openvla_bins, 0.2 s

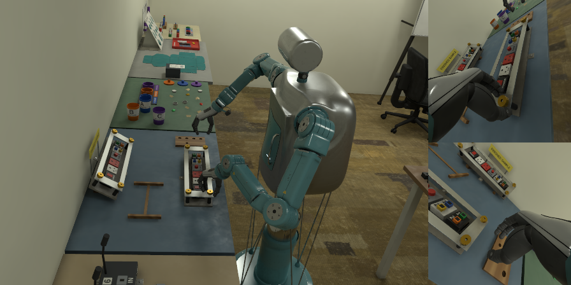R -57 -54 1930, -9 87 49, -99 -5 -11, 38, tips 15 20 124, 24 73 126, 7 73 126. L -17 201 1591, -10 86 49, 75 39 -53, 38, tips 15 -20 124, 21 -73 125, 4 -73 125. Base. Camera 1023, 9 -87 -49

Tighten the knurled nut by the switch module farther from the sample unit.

128 128 128 128 128 128 102 128 128 128 128 128 128 128 128 128 117 123 128 134 125 134 100 128 128 128 128 128 128 128 128 128 128 128 128
